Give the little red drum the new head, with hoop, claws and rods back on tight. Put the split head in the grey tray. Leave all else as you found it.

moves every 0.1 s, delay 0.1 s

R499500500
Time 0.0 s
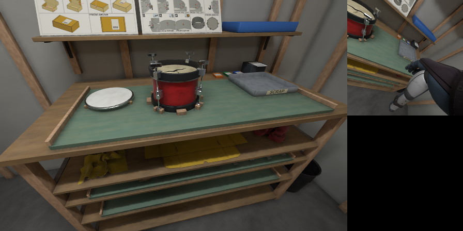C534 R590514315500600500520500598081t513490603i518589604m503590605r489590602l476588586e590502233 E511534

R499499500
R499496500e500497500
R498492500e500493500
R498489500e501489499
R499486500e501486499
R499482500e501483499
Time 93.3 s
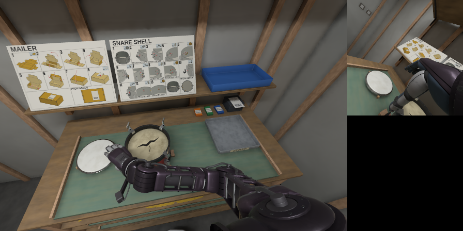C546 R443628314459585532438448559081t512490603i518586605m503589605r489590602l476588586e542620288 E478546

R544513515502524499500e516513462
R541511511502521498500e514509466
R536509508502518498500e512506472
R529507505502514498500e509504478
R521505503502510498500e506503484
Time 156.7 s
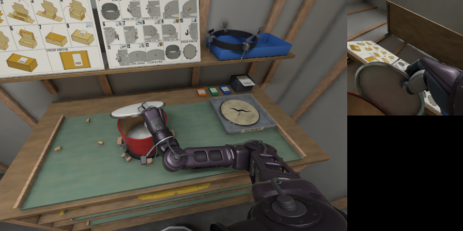C546 R470586339453531583485405527000t513536602i519545604m505543603r491536547l482535543e562601302 E478546

R501507495t499504499i501494498m499492495
R502508494498500499500t499503499i501496498m500495496
R503509494498500499500t500501499i501498499m501497497
R503509493498500499500i500499500m502498499
R502509493499500499500t500501500i500501501m501499500e504500498
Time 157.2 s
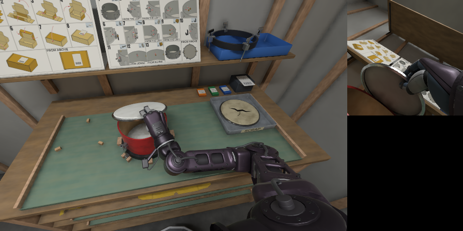C546 R471590338453534582484406529000t512533603i519545604m504543603r491536547l482535543e563602300 E478546

R502509494499500499500r500500501
R502509495498500499500l501499501
R502509494498500499500r500500502
R502509494497500498500m499498500l501499502e504506491
R502509494497500498500m499498500r500499501e504507490
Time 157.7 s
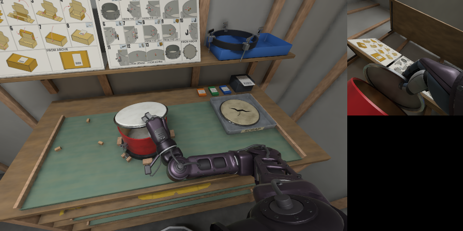C546 R473595335454537581482407532001t512531604i519546605m506544604r491536548l482535543e565603298 E478546

R502508494497500498500r500499501e503506491
R502507495496500498500
R501507495495500497500t501503499r500500501l500500501
R502508495495500497500
R502507495496500497500m500497499
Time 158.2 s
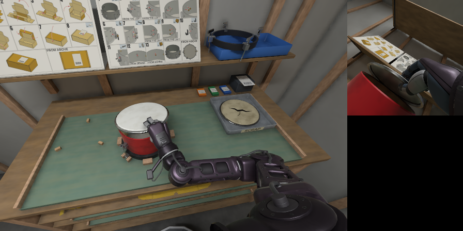C546 R474599332455543578479410537006t512529604i519547605m505546605r492535550l482534545e567605295 E478546

R501504496497500498500
hold
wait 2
Rt500503500i500498500m500497499
Rt500499500i500499500m500499500
Rt500498500i500502500m500502500
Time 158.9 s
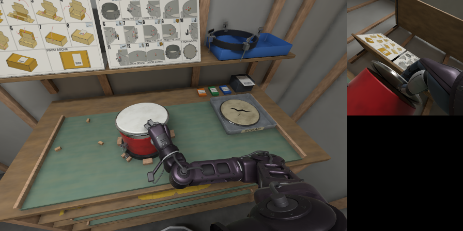C546 R474601331456547577477412541010t513527605i520549606m505548606r492535550l482534546e567605294 E478546

Rt500496500i500504500m500504500
Rt500493499i500509499m500511499r500500501l500500501
Rr500499502l500499502
Rt500496500i500504500m500506500r500498503l500499503
Ri500501500m500501500
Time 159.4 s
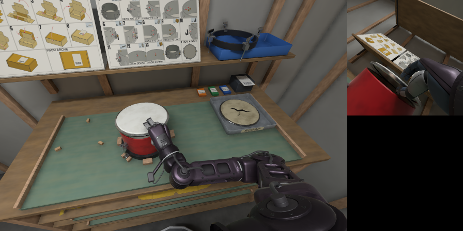C546 R475601331456547576476412541026t513519604i520558605m505558605r492534552l482534547e567605295 E478546

R500499499499500499500r500499502l501499502
R502498497496500498500t500501500r500500502l501500501
R503498495495500497500l500500501e503501496
R504499493495500497500l500500501e503503493
R504500492495500497500e503504492
